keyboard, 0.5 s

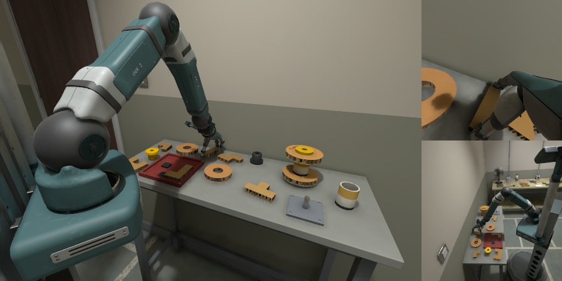R -1 416 871, -15 98 16, 69 -1 73, 96, tips 15 -14 122, 21 102 125, 4 100 125. Base. Camera 439, 0 38 92, 100 1 0

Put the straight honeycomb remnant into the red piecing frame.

> a34 r39 s13 i1 q2 x10
